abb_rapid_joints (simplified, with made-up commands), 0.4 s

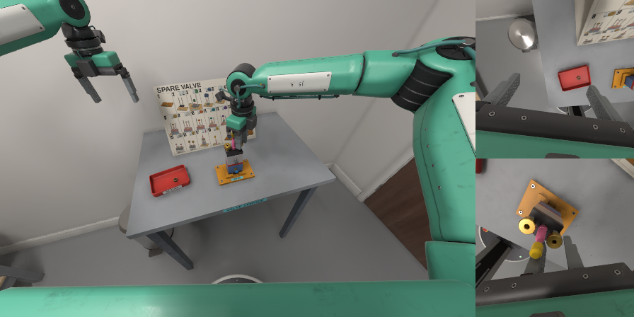R joints 110 19 -105 96 -72 81 14, 567 -19 164, 1 0 -100, 85 -52 0, 29. L joints 124 50 -109 83 110 -100 31, 625 378 302, 0 0 -100, 0 -100 0, 110. Torso joints 588. Camera 136 0 530, 69 -1 -72, -1 -100 0
T_ROB_R: MoveAbsJ [110.4,19.2,-104.7,95.7,-72.0,80.7,14.0], v10, fine, tool0;
T_ROB_R: g_MoveTo 29.3;
T_ROB_L: MoveAbsJ [123.6,50.4,-109.1,82.9,109.8,-99.9,30.7], v10, fine, tool0;
T_ROB_L: g_MoveTo 110.0;
Set_torso [588.1];

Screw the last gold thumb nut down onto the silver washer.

T_ROB_R: MoveAbsJ [106.5,20.0,-100.1,94.7,-75.2,84.3,-37.4], v50, fine, tool0;
T_ROB_R: g_MoveTo 37.3;
T_ROB_L: MoveAbsJ [123.6,50.4,-109.1,83.0,109.8,-99.9,30.8], v10, fine, tool0;
